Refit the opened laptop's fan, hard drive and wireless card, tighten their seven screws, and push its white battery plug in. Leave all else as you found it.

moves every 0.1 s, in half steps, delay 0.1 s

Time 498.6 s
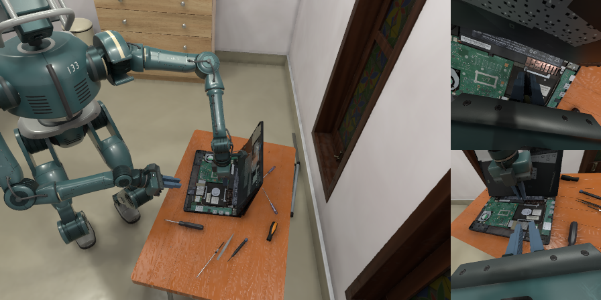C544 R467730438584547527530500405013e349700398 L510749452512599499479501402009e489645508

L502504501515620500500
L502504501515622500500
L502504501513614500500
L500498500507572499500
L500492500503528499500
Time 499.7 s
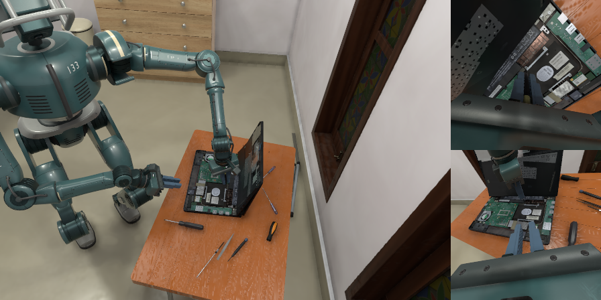C544 R467730438584547527530500405013e349700398 L511748453512599499413510452009e489644508

L498500499487386500500
L500500500487386500500e498502504
L500500500484384501500
L499500497484384501500
L499500497486384502500e499504502
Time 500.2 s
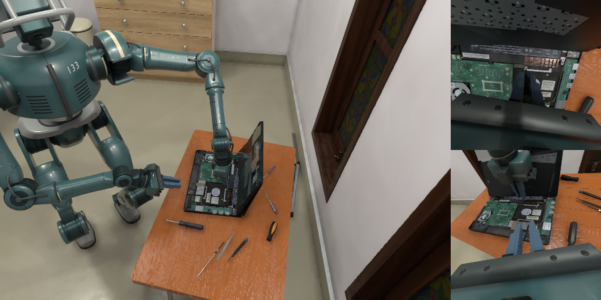C544 R467730438584547527530500405013e349700398 L510748452512599499497499400009e489645510

L501500498487384500500
L501500498487384500500
L500500500487384500500e499502502
L501500498484384501500
L501500498484384501500
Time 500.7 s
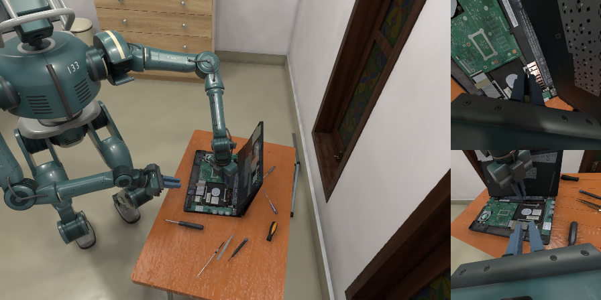C544 R467730438584547527530500405013e349700398 L511747452512599499585489448009e489646510

L502500501486384502500
L503498499486384502500e500502500
L502500501487384500500
L500500500485384500500
L500500500484384501500
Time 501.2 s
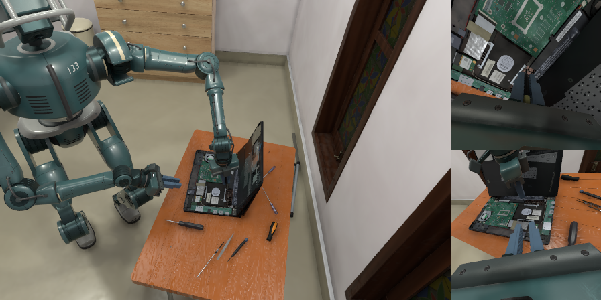C544 R467730438584547527530500405013e349701398 L511748452512599499586490549009e488648511

L502500501484384501500e499502502
L502500501486382502500
L502500501486384502500
L499502502487386500500
L501502503485384500500e500506500
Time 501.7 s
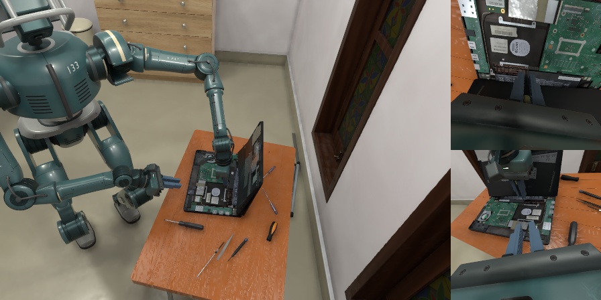C544 R467730438584547527530500405013e349700398 L511748452512599499500501600009e488649512

L499504502484384501500
L500504500487398500500
L499508502497478501500
L501508498509566500500e502498492
L500506500514610498500e503496488
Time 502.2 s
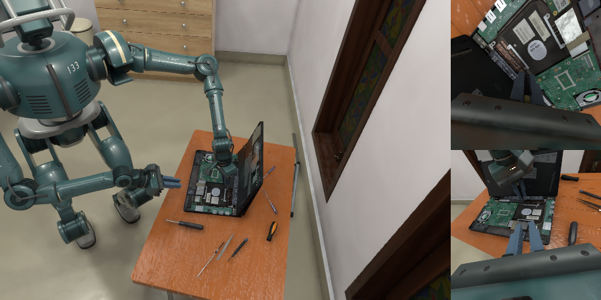C544 R467730438584547527530500405013e349700398 L511749452512599499461506592009e488650512

L500506500516620499500
L500506500516622499500
L501506498516622499500
L501506498516622499500e503494488
L501506498516624499500
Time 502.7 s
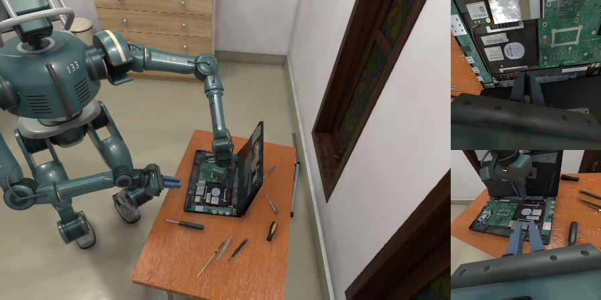C544 R467730438584547527530500405013e349700398 L511749452512599499563493578009e488649510

L500506500514622498500
L498506499514622498500
L498506499514622498500e502494495
L498506499516624499500
L498506499515622500500
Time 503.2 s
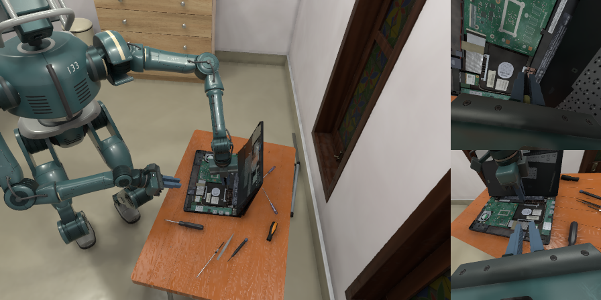C544 R467730438584547527530500405013e349701398 L511749452513599499597487480009e489647509

L498506499515622500500e502494492
L498506499513622500500
L498506499513622500500
L498506499515624500500
L499504502516622499500e502494490
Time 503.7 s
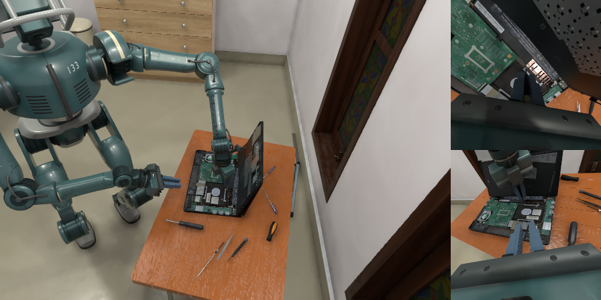C544 R467730438584547527530500405013e349700398 L511749452512599499527496404009e489646509

L499504502514622498500
L499504502513614500500
L500504500509574500500
hold
hold
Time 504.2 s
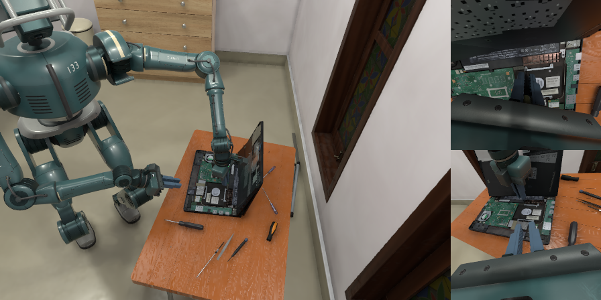C544 R467730438584547527530500405013e349700398 L511749452512599499454505411009e489645508

hold
L500504500502510501500
L500504500502518501500
L500504500504530500500
L500504500504542500500
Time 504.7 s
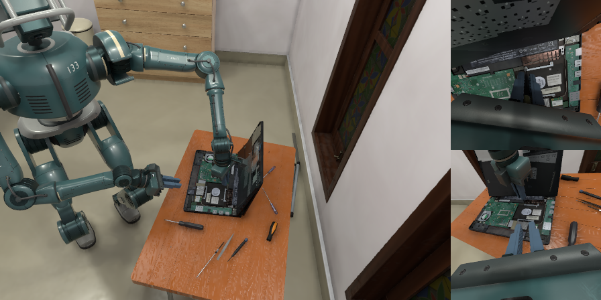C544 R467730438584547527530500405013e349700398 L511749452512599499444506417009e489645508

L500504500507554499500e502496492
L500504500507560499500
L500504500507564499500
L500504500506560501500
L500504500504538500500
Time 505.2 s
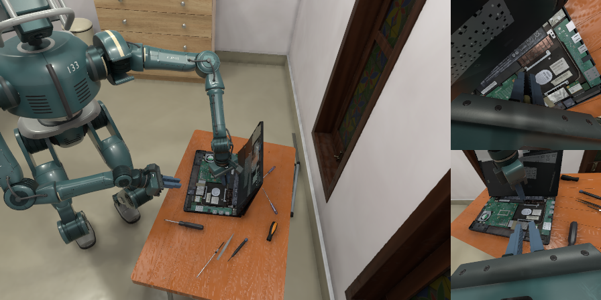C544 R467730438584547527530500405013e349700398 L511749453512599499411511456009e489644508

hold
L500504500500504500500
hold
hold
L500502500
L500498500
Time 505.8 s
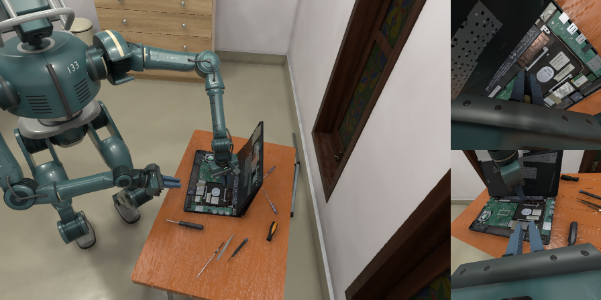C544 R467730438584547527530500405013e349700398 L511749453512599499408511462009e489644508

L500494500
L500490500
hold
hold
hold
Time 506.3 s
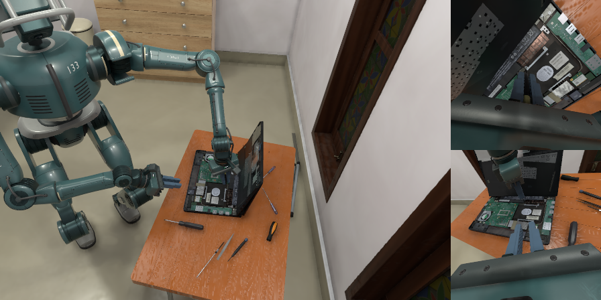C544 R467730438584547527530500405013e349700398 L511747453512599499408511462009e489643508

L498500499495456502500
L498500499490414502500e500500500
L500502500487394500500
L499500497487394500500
L498500499487392500500e499502502
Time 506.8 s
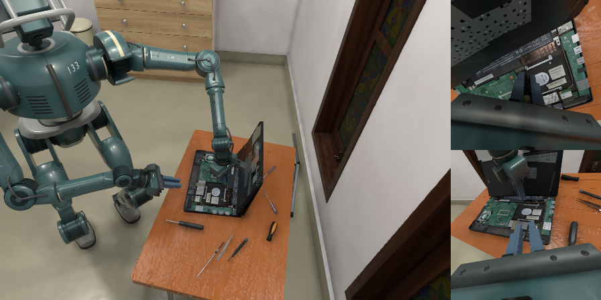C544 R467730438584547527530500405013e349700398 L511748452512599499444506417009e489644509

L500500500487390500500
L501500498486392502500
L500500500486392502500
L500500500487392500500e500502500
L501500498487394500500
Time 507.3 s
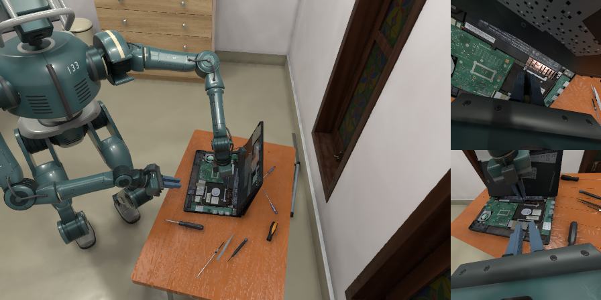C544 R467730438584547527530500405013e349700398 L510748452512599499538494408009e489645510

L502500496486394502500
L500500500486392502500
L500502500487390500500e499500502
L501504498487392500500
L501504498486392502500
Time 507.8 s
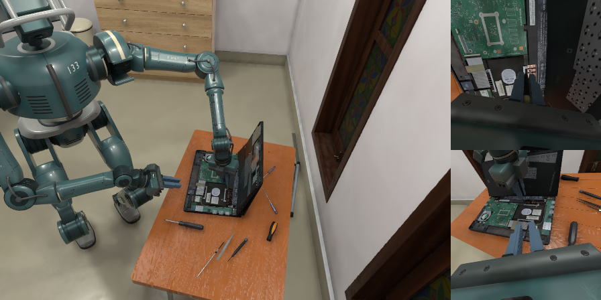C544 R467730438584547527530500405013e349700398 L511748452513599499597487480009e489647510

L500504500488406501500
L502506501497480501500
L500508500507560499500e502498492
L497506501513604500500e502494490
L497506501516614499500
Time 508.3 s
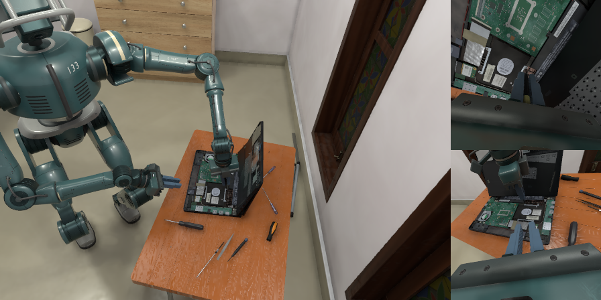C544 R467730438584547527530500405013e349700398 L511749452512599498599488498009e489647509

L499506502515612500500
L498506504513614500500
L498506504514614498500e502494496
L498506504514614498500
L501506503516614499500
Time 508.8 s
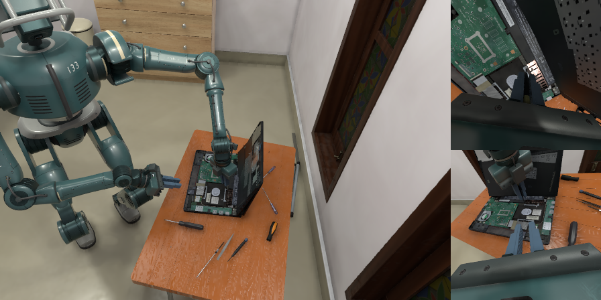C544 R467730438584547527530500405013e349700398 L510749452512599498551492414009e489646509

L501506503516614499500e502494492
L503506503514614498500
L501506503513608500500
L501506503509570500500
hold
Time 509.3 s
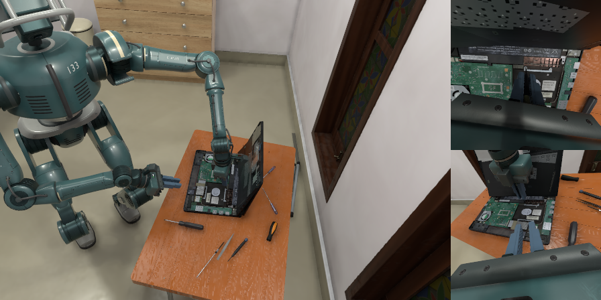C544 R467730438584547527530500405013e349700398 L510749452512599499458504409009e489645508

hold
hold
L501506503500496500500
L501504503500492500500
L501504503500502500500
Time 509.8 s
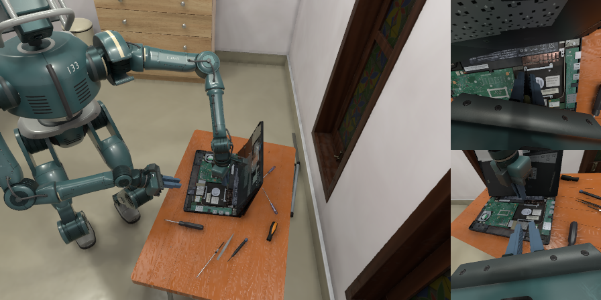C544 R467730438584547527530500405013e349700398 L510749452512599499455504411009e489645508

L500504504502516501500
L500504504502510501500
L501504503500498500500
L501504503500494500500
hold
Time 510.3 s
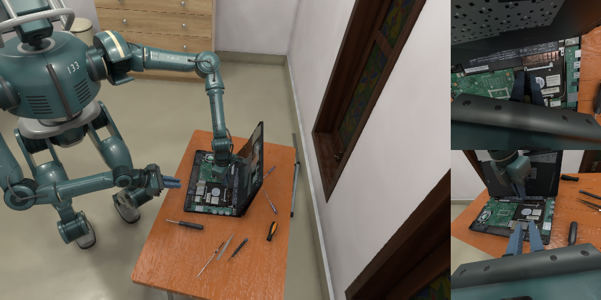C544 R467730438584547527530500405013e349700398 L511749452512599498452504412009e489645508

hold
L501504503500494500500
L501502503500490500500
L501502503503502499500
L501502503503516499500
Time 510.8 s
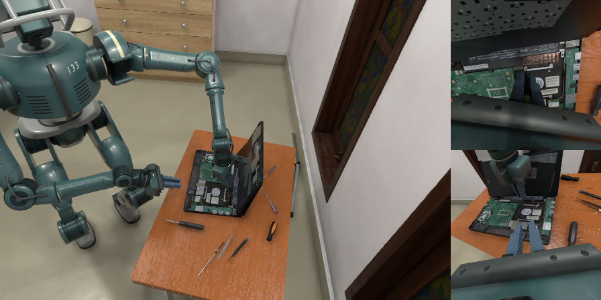C544 R467730438584547527530500405013e349700398 L511749452512599498456504410009e489645508

L499500502502510501500
L499500502500496500500e501496498
L500502500500492500500e502494492
Le501496494
hold
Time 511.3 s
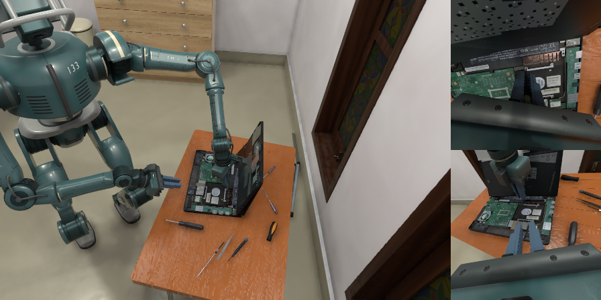C544 R467730438584547527530500405013e349700398 L511749453512599499454504412009e489644508

hold
L500502500502508501500
L500502500503518499500
L500504500504532500500
L500504500504542500500
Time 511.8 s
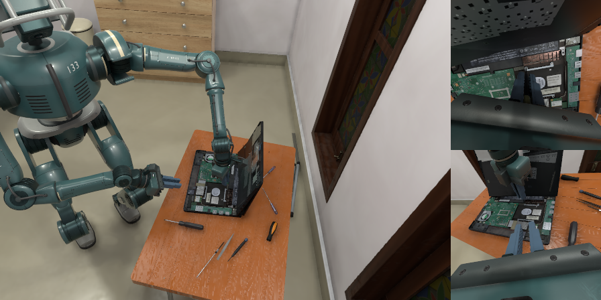C544 R467730438584547527530500405013e349700398 L511749452512599499446506416009e489644508

L500504500506552501500
L500504500507556499500
L500504500507558499500
L500504500507556499500
L500504500504536500500
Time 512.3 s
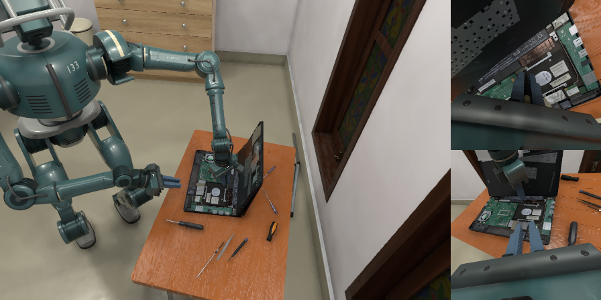C544 R467730438584547527530500405013e349700398 L511749453512599499414510450009e489644508

hold
hold
hold
L500502500
L500498500
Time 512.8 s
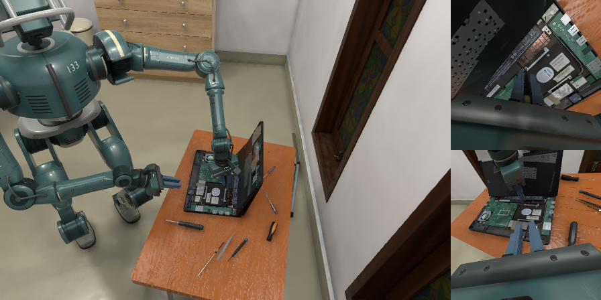C544 R467730438584547527530500405013e349700398 L511749453512599499409511459009e489644508

L500494500
L500490500
hold
hold
hold
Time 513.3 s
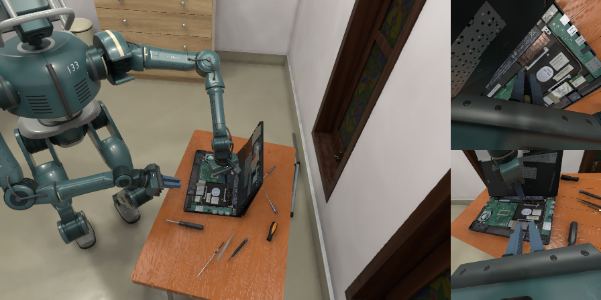C544 R467730438584547527530500405013e349700398 L511748453512599499409511459009e489644508

L498488499
L497474497e500484509
L494458484493500501500e500478513
L487452466484500501500
L481456432467500500500
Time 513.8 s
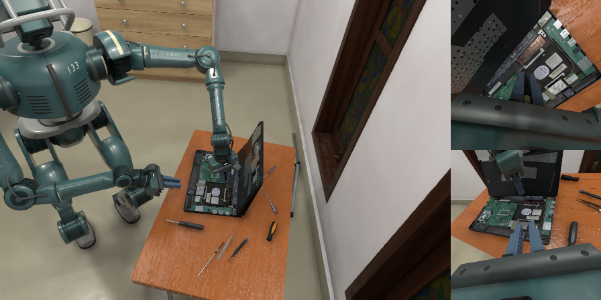C544 R467730438584547527530500405013e349700398 L509740449512599493409508459009e489640511

R499500497499502502500 L474462398452498500500
R494506484498504505500 L464468371437498502500
R486512467495506511500 L455466358427500506500
R474522437493512519500 L445456360423502513500
R460530414491516529500e479488464 L435442367420504521500
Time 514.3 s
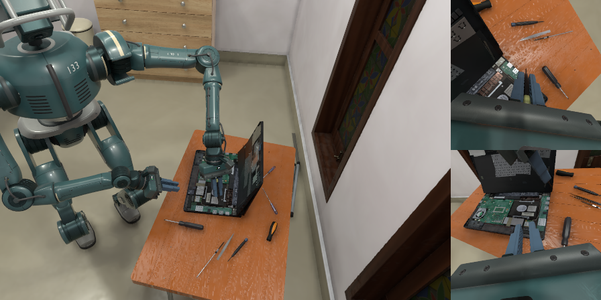C544 R464733431581554521525499403013e347700397 L499730417508581442410481461009e489643512

R448536393488520536500e477482454 L423426379417504528500
R441536385489522539500e478478452 L417410394414506533500e491556500
R435534382491522540500 L417394418414510540500e492546494
R431532382492522541500 L417382440411514545500e494538480
R425530384494520541500 L418374471409520551500e493538477
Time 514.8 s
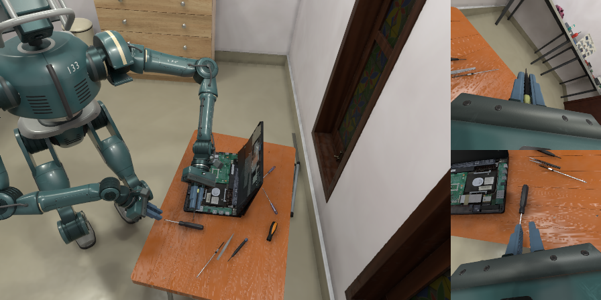C544 R448742402560580501507496400013e341695385 L478705392486518403423436499009e487655510

R424526388497520540500 L424370503408524552500e490544473
R420522391499520541500 L435376541408530552500e487546474
R417520394503520541500 L446386574407534550500e485548475
R413516396506520540500 L456406605410536542500e482546481
R412512400508518541500 L464426627415538536500e482542485
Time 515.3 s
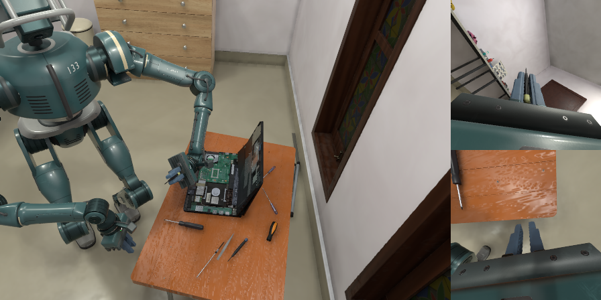C544 R427748373527596494491497401013e336687375 L463675405473434429464439570009e484666504

R416508409509516537500 L471452634425538525500e484534491
R426506422510516531500 L477474626435532517500e488524497
R443504441507512523500 L484488598454524510500e488524503
R465502462504508515500 L490496566470516504500e487524509
R482502483503504508500 L496500533484508501500
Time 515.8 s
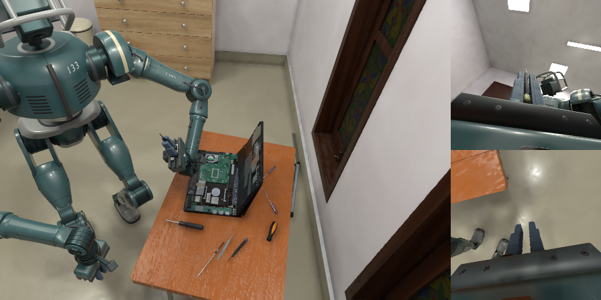C544 R410749355501600500479500402013e336682370 L458667433473407477492478597009e480673505

hold
hold
hold
L500500500
hold
R502500501
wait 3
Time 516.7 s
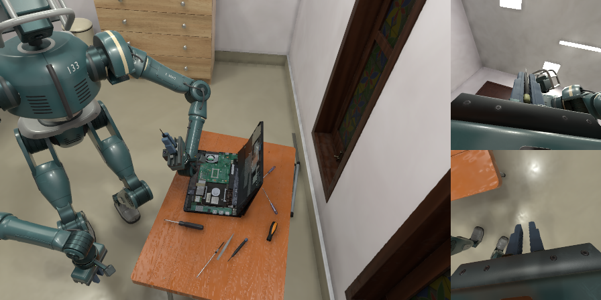C544 R409749354500600500478500402013e336682370 L458667434473406479494480598009e480673505

B500500504
B501500515
B501501530
B501501545
B502501558
B502501567
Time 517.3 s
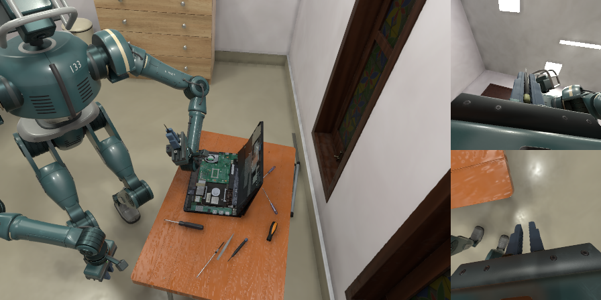C544 R421749360500600500488500401013e349682368 L462667444475406477484480597009e476673519

B503501572
B503501573
B503501572
B502501564
B501501554
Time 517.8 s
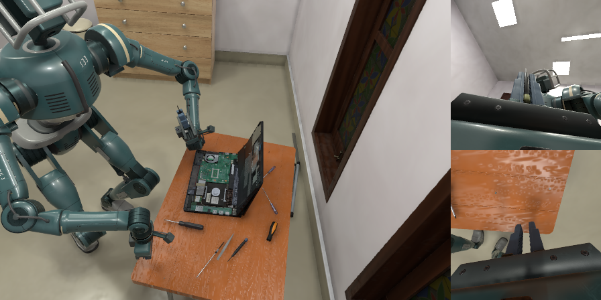C544 R450749379500600500514500401013e379682368 L468668471482406471459480589009e462673547

B501501541
B501501526
hold
hold
hold
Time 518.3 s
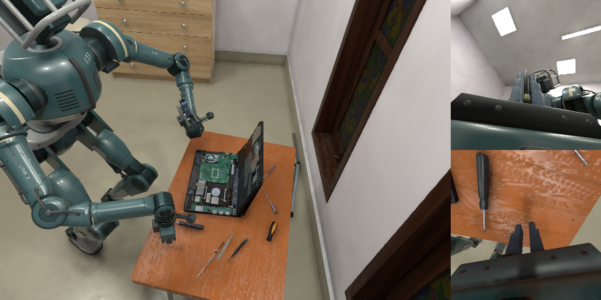C544 R461749389500600500525500403013e388682370 L468668482485406469450480584009e456673555

hold
hold
R498512499
R496524498
R496540498
R497550497
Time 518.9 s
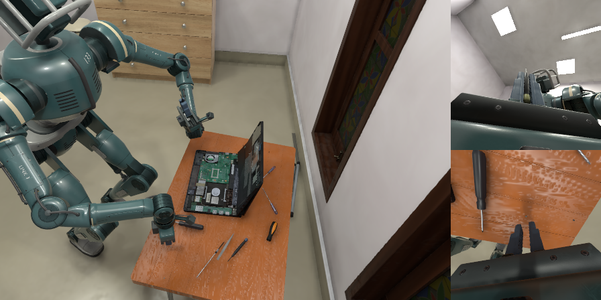C544 R460753389500600500525500403013e388683371 L468667482485406469450480585009e456673555

R497546497
R499534497
R500524500
R499516502
R500510500
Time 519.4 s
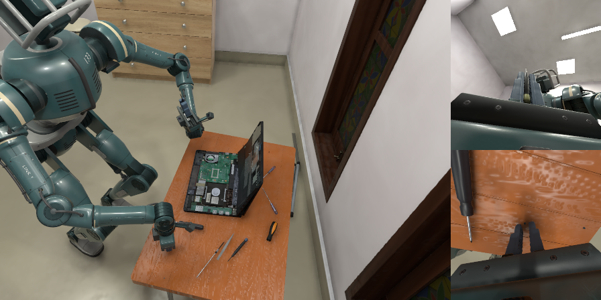C544 R460762388500600500525500403013e388685374 L468667482485406469450480585009e456673555

hold
hold
R498506499500500500497
R498504499
R500504500502500501497
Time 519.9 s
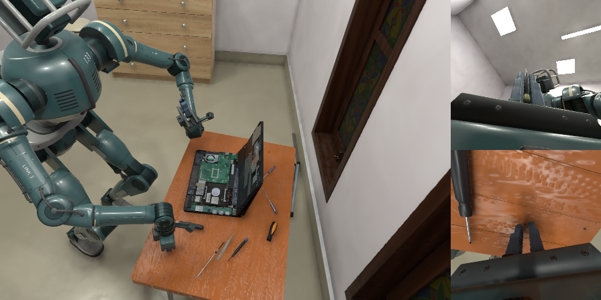C544 R460762388500600500525500403010e388685374 L468668482485406469450480585009e456673555

hold
R499504502500500500497
hold
hold
hold
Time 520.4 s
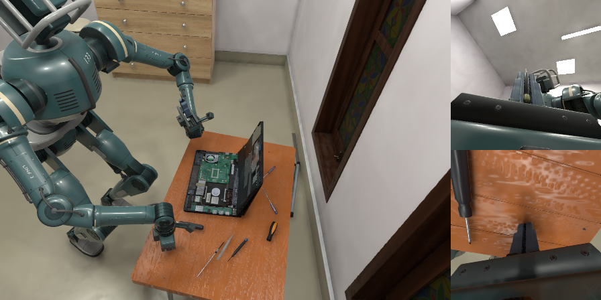C544 R460762388500600500525500403003e389685374 L468667482485406469450480585009e456673555

hold
R497504501502500501507
hold
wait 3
L492512483512508499500
L482526463526516496500
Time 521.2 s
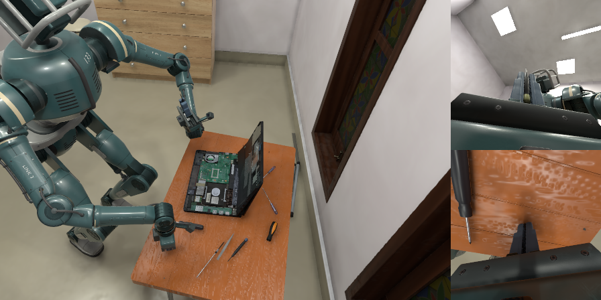C544 R460762388500600500525500403003e389685374 L467668481484407467452478585009e456673555

L468548435547528493500
L458568410567538489500e519482487
R497498501 L454592400582542489500e526474481
R497490501 L456610399591538489500e528470478
R500470500 L465628405597528490500e529468476
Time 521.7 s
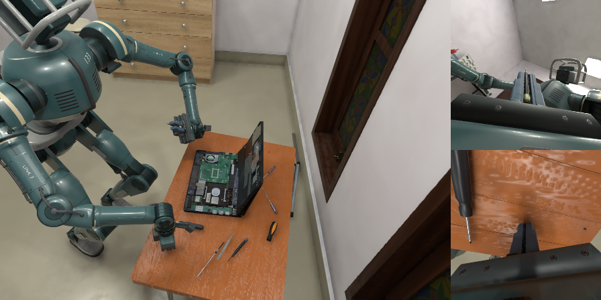C544 R460761388500600500525500403003e388685374 L457688459461441429474433570009e461669551

R502446501 L479640416599516486500e527468475
R507420510503500497500 L502646428597500485500e526468472
R511398518506500496500 L526648439593486483500e526468468
R515384533511500494500 L554640450584468479500e520478472
R519378544515500491500 L582626460573452474500e512490479
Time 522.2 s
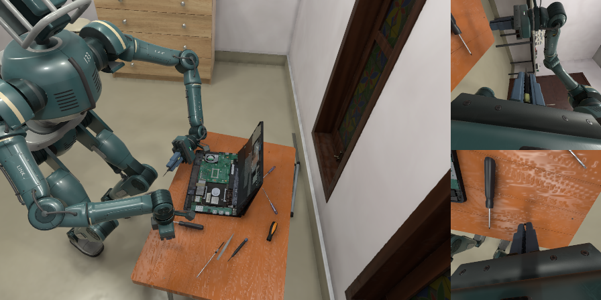C544 R462740392503600505525504403003e387679367 L459725440462517409464407497009e467662543

R517380550515498491500 L601592467554442470500e495514496
R515386549515498491500 L612562472536438466500e475548511
R513404543512498492500 L600532478519442469500
R508426535509496495500 L578504483503454475500
R505438527508496497500 L568484487493462477500
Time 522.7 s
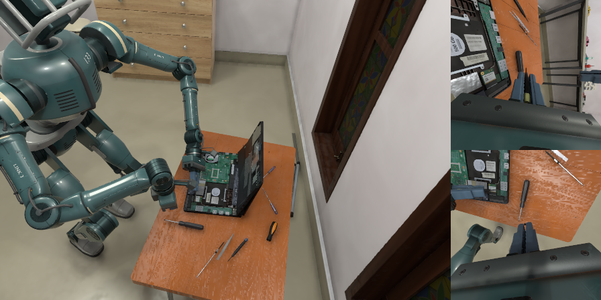C544 R465712404510598516527513405003e391673365 L484739433515546413456424452009e460676545

R504442524506496496500 L567478489488464477500
R504440526506496496500 L565472488485464475500
R502432529506494496500 L559450485473466472500
R502422534507494494500 L555428486461468469500
R500416538509492495500 L550414488451470467500
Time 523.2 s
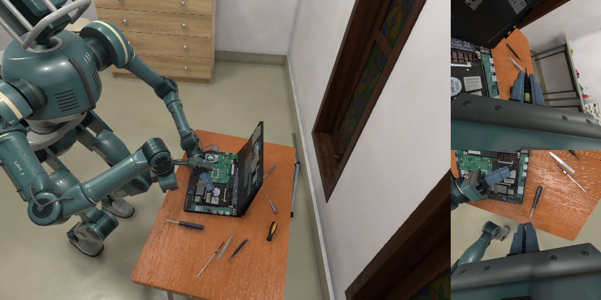C544 R466695411513597522532517407003e395668365 L499728428549522415454424454009e437700539

R498398543509488495500e529452500 L528390487435480464500
R495380550508486493500e532422493 L501366489417494460500
R488372556505484494500e529402489 L466356498408512460500
R486378555505484494500e529406500 L436358506406528461500e490504436
R487406547504484495500e522428506 L411376516409546463500
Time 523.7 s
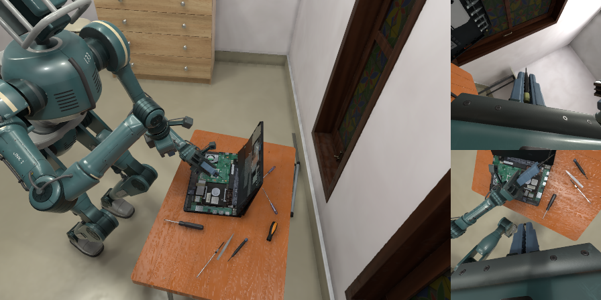C544 R464665424515594529544520412003e403648365 L496695426544448427432428510009e421710520

R491438540502488496500e519444511 L393396526416562464500
R498482532501492498500e513472510 L389424535430570466500
R503514523 L396444540442568469500
R505528513 L420464536456554476500
R503522508 L446478526471538482500
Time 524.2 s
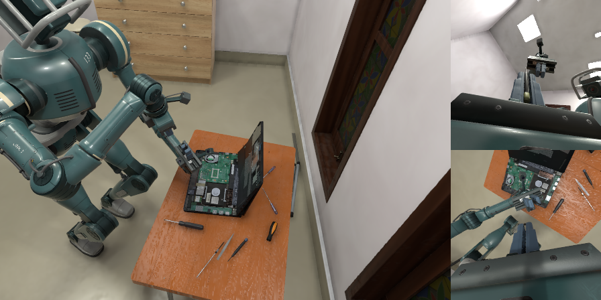C544 R463661431515594531550520416003e406642367 L471676434492408462444472578009e429706510

R503512503 L471488515485520489500
hold
L497500501
hold
L500500500
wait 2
R498500499 L500498500
